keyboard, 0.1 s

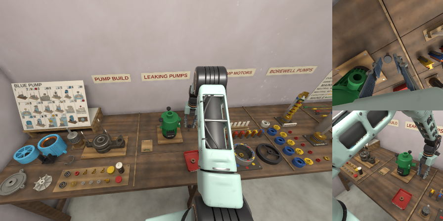R 166 710 647, 0 100 -1, 99 0 -16, 41. Base. Camera 779, 0 66 75, 100 0 0

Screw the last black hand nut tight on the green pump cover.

> x20
